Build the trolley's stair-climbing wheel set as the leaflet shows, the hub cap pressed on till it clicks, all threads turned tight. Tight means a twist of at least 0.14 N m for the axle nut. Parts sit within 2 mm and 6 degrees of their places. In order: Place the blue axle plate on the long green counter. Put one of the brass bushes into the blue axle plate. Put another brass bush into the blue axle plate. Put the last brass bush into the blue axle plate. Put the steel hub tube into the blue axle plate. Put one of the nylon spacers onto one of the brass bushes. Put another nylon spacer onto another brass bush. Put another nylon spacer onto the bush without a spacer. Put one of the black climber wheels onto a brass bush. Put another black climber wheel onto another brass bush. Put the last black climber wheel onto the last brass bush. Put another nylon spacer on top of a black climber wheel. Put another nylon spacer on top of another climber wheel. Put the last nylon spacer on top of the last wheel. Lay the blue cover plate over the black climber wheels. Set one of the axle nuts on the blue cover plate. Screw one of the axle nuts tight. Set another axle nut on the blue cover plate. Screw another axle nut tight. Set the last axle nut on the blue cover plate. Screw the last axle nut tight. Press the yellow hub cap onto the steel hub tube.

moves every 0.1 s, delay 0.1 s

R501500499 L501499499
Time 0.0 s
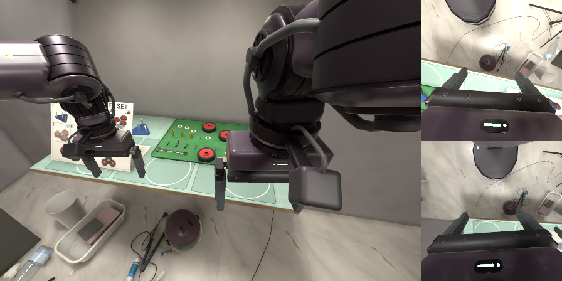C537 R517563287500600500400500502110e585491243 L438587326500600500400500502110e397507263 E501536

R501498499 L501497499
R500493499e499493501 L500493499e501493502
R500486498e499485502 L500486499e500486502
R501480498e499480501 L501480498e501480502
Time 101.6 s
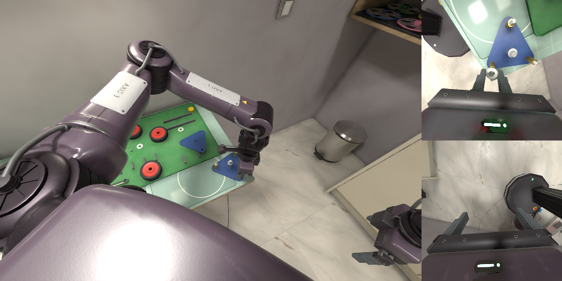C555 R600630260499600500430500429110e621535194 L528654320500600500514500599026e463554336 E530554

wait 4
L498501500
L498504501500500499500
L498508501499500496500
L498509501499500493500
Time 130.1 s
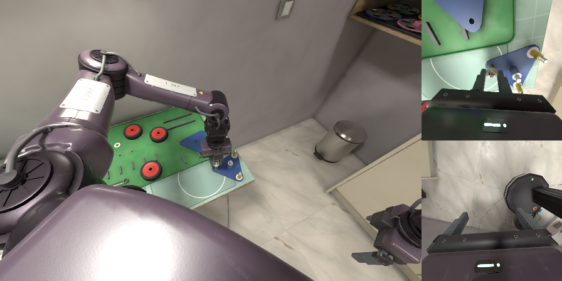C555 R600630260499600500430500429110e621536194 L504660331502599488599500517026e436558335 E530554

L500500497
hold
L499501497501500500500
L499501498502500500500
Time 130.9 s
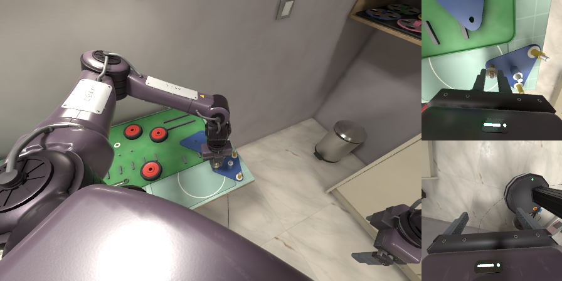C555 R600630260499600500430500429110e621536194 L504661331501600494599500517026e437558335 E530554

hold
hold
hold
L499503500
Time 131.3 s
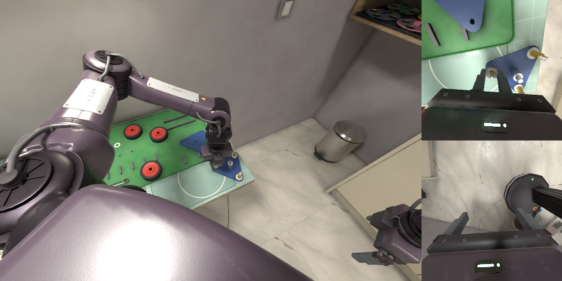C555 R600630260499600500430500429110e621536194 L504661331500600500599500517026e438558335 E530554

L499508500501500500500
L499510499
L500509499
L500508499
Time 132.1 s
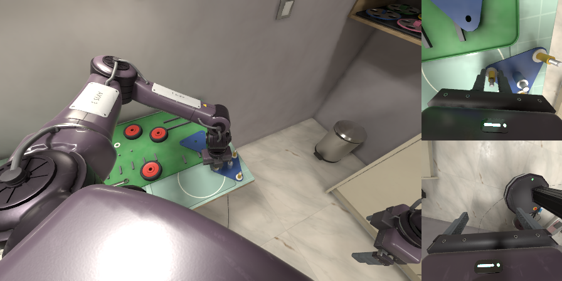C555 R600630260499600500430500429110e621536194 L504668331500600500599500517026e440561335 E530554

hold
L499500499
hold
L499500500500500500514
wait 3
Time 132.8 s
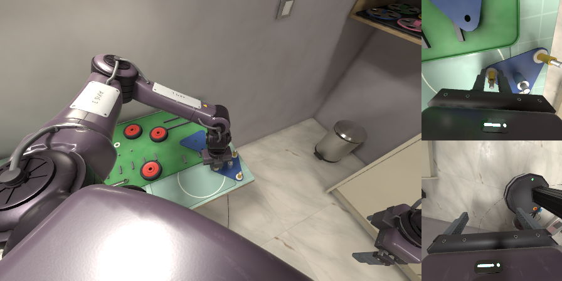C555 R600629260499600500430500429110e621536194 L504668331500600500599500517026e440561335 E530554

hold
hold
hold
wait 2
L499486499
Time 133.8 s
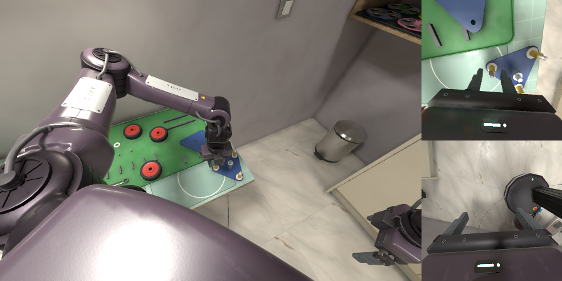C555 R600629260499600500430500429110e621536194 L503657331500600500599500517040e437556335 E530554

L458478497499503500540
L450491497499504500540e454493481
L447499496500504501540
L447502496500504501540
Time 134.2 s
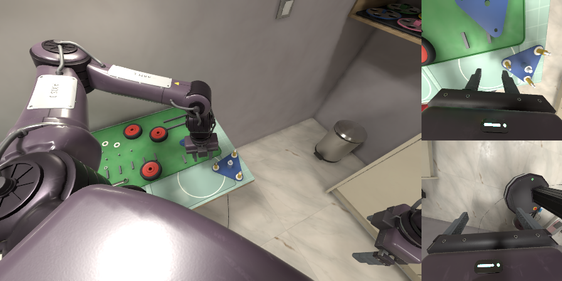C555 R600629260499600500430500429110e621536194 L488646330501600500599499512054e419550329 E530554

L448502496500505500540
L448502496500505500527
L447502496500505500500
L447503496500505500500
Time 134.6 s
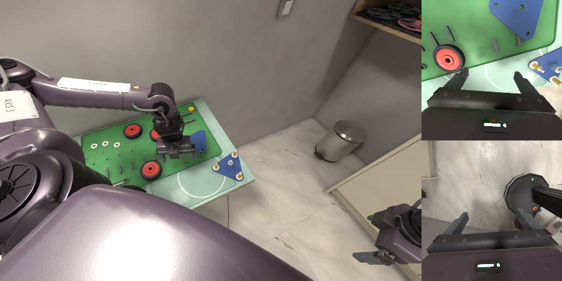C555 R600629260499600500430500429110e621535194 L465647329501600500600499505110e397552313 E530554

L449504496500504501500
L454508496500503501500
L461512497500503500500
L474516498
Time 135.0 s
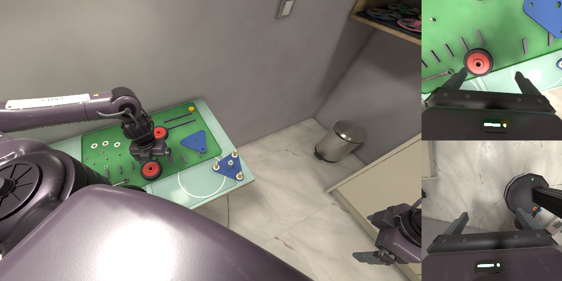C555 R600629260500600500430500429110e622535194 L443650328500600500600500498110e383554292 E530554

L486517498500501501500e499502496
L494511499501501501500
hold
L500500498500500500500
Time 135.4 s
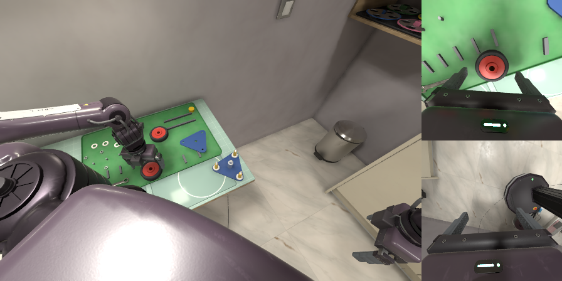C555 R600629260499600500430500429110e622535194 L435656327500600500600500496110e381555287 E530554

hold
L500499499
hold
hold
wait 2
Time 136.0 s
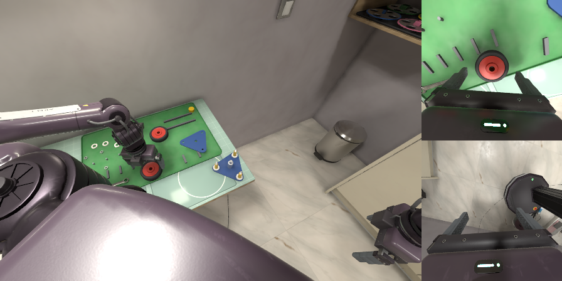C555 R600629260500600500430500429110e622535194 L435656327500600500600500496110e381555287 E530554

hold
L501499499
hold
L501499499
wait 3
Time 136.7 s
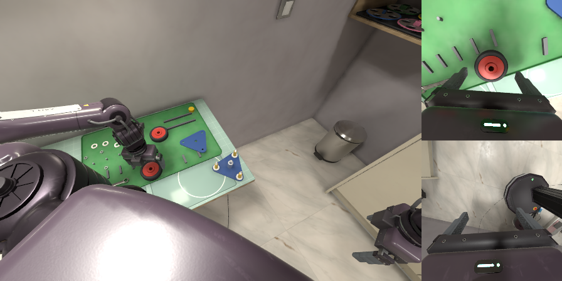C555 R600629260500600500430500429110e622535194 L435656327500600500600500496110e381555287 E530554

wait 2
L499511499
L498522499
L499520499
L500514499
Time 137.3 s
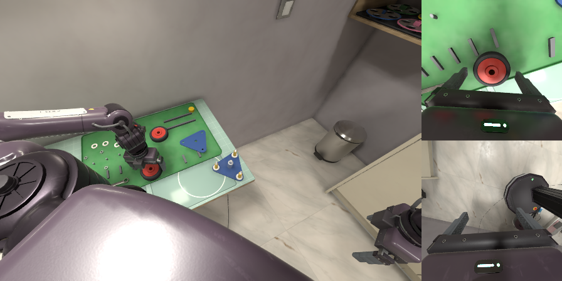C555 R600629260499600500430500429110e622535194 L435663327500600500600500496110e382555290 E530554

L500507499
hold
hold
L500499499500500500460
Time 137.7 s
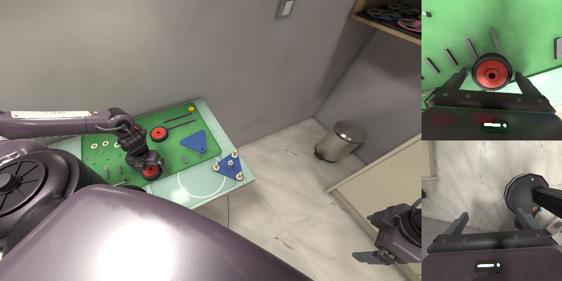C555 R600629260500600500430500429110e622535194 L435665327500600500600500496110e383555292 E530554

L500499499500500500460
L500499500500500500460
hold
L500499499
L500499498500500500460
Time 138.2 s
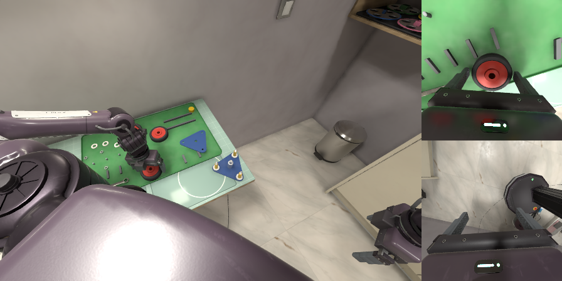C555 R600629260500600500430500429110e622535194 L435665327500600500600500496094e383555292 E530554

L500499499500500500460
L500499499500500500490
L500499499500500500490
L500499499500500500490
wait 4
L500486499
L501472499
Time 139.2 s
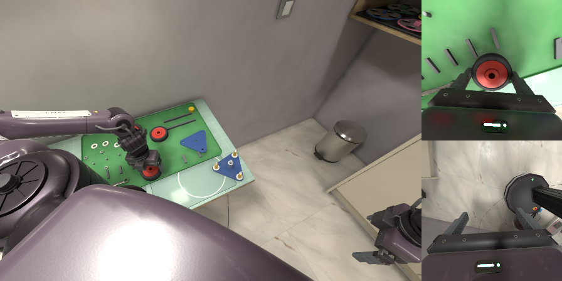C555 R600629260500600500430500429110e622535194 L435665327500600500600500496089e383555292 E530554

L506462499500502500500
L514458499500505500500
L527466501500510500500
L538479502500515501500
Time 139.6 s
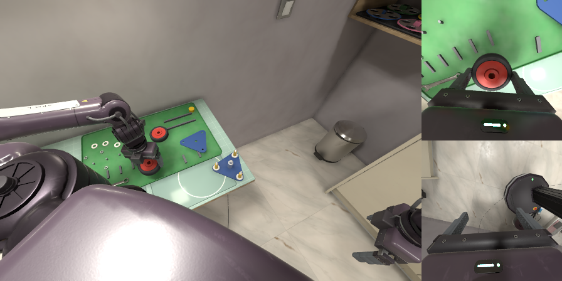C555 R600629260500600500430500429110e622535194 L438650327501600500600499492089e382554288 E530554

L543489502500518501500
L541495502500518500500
L538497501500517499500
L536497500500517499500
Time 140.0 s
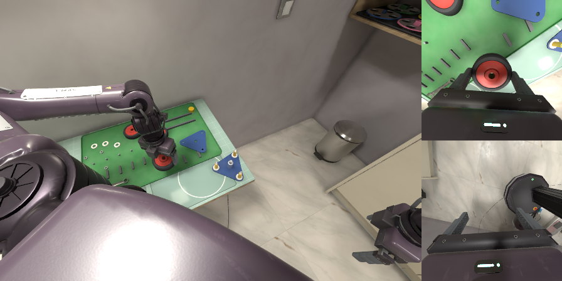C555 R600629260499600500430500429110e621535194 L455644328499600500594501467089e390553304 E530554

L536497500500517500500
Re500499502 L536497501500518500500e533493532
L536497502500518499500
L536497502500517499500
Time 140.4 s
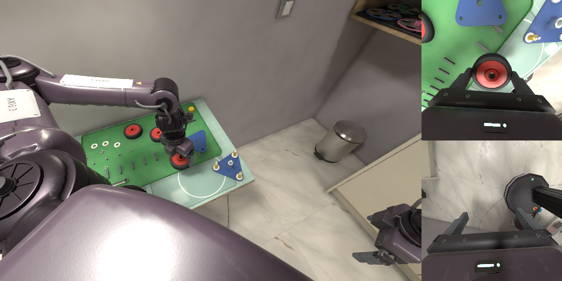C555 R600629260500600500430500429110e621535194 L472643329500600500582500443089e403551319 E530554

L537498501500517500500
L538497501500517500500
L541497502501517499500
L542499502501516499500
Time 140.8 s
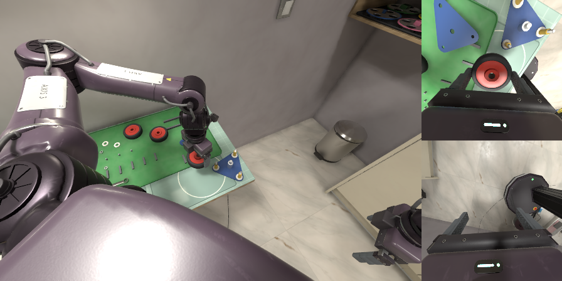C555 R600629260500600500430500429110e621535194 L488642330500600500564500423089e419550329 E530554

L534505501500512500500
L522511500500508500500e527500508
L510513500e514503504
L502512500e505506502
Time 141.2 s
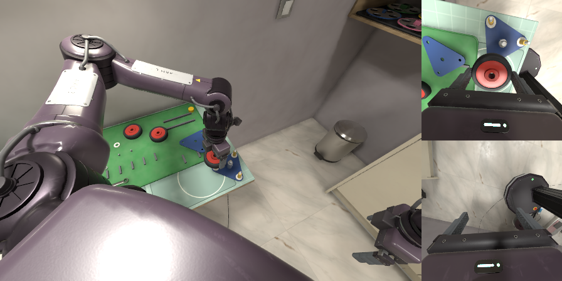C555 R600630260499600500430500429110e621535194 L503646331499600500548500412089e434550335 E530554

L498511499e503506501
L499508500
L499504500
hold
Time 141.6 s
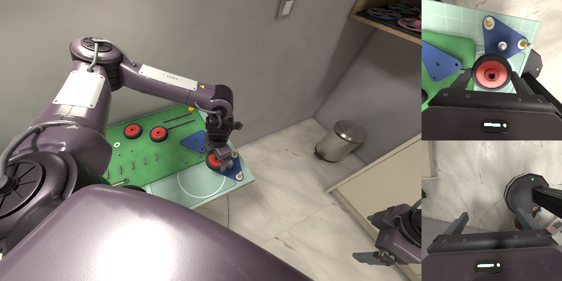C555 R600629260499600500430500429110e621535194 L504650331500600500548500412089e437552335 E530554

L499499499
hold
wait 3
L498499500
hold
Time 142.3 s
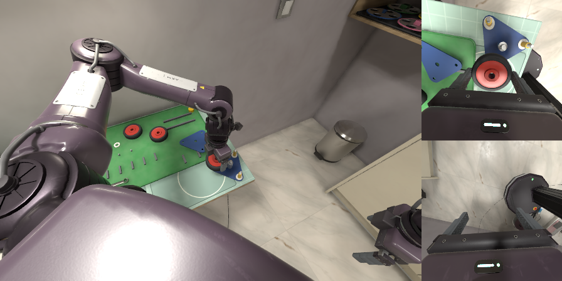C555 R600629260499600500430500429110e621535194 L504650331500600500548500412089e436552335 E530554

hold
hold
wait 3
L499501499
L499504499500501500500
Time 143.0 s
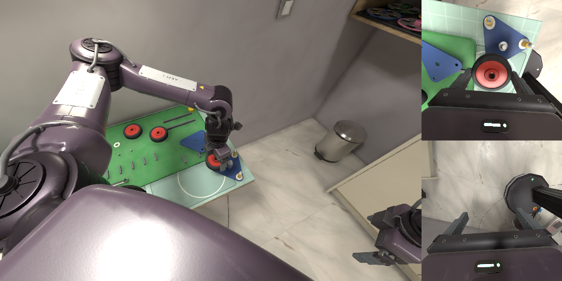C555 R600629260499600500430500429110e621535194 L504651331500600500548500412089e436552335 E530554

L500508500498501503500
L501509500497500506500
L501508500496500507500
L500506500497500506500
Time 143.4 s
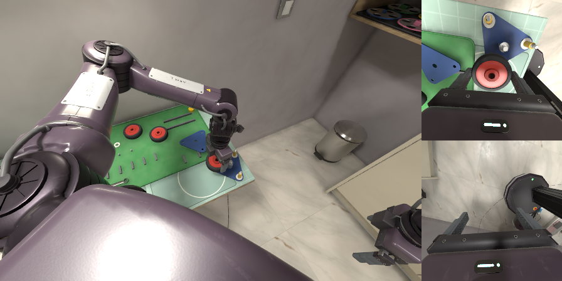C555 R600629260499600500430500429110e621535194 L504654331494600497547500412089e441554336 E530554

L500503500
L499502499500500501500
L498501499
L497501499
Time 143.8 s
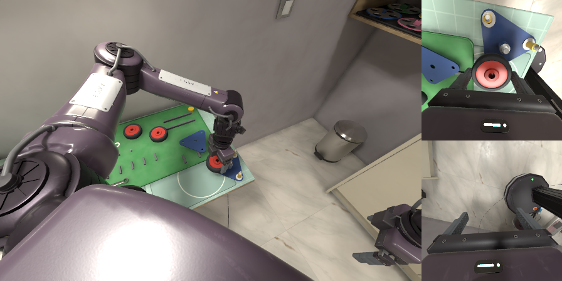C555 R600629260499600500430500429110e621535194 L504656331489599495547500412089e446555336 E530554

hold
L498500498
L497499498500500499500
L497500498501500498500
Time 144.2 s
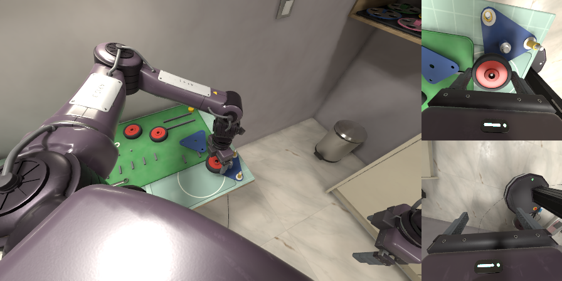C555 R600629260499600500430500429110e621535194 L504657331490599495547500412089e445555336 E530554

L498500499502500497500
L499501499502500495500
L499501500503500494500
L500501500503500494500
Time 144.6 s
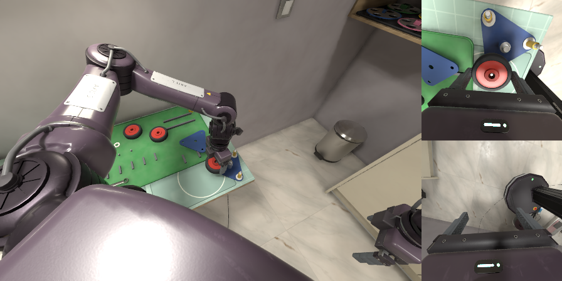C555 R600629260499600500430500429110e621535194 L503657331496600498547500412089e441555336 E530554

hold
hold
hold
L499504499
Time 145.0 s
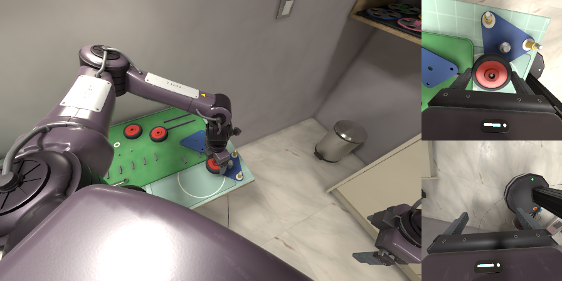C555 R600629260499600500430500429110e621535194 L504658331500600500547500412089e438556335 E530554

L499509499
L499511499
L499510499
L499508500
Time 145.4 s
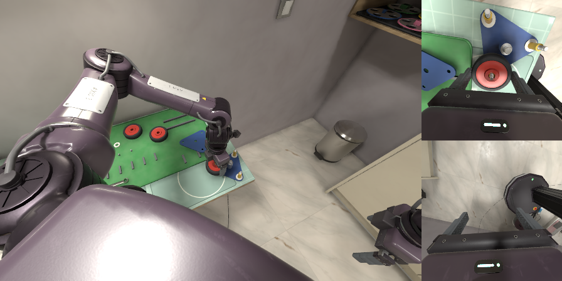C555 R600629260499600500430500429110e621535194 L504662331500600500547500412089e439557335 E530554

L499506500
hold
hold
hold
L499500499500500500515
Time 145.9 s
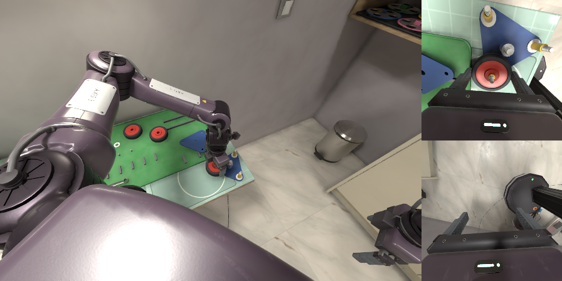C555 R600629260499600500430500429110e621535194 L504664331500600500547500412089e439559335 E530554

hold
hold
hold
hold
hold
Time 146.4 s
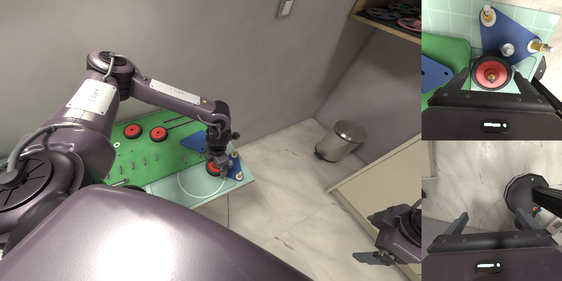C555 R600629260499600500430500429110e621535194 L504664331500600500547500412104e439559335 E530554

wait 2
L499486500
L498472500
L493463504500498500500
Re500498503 L484462509500496500506e480480496
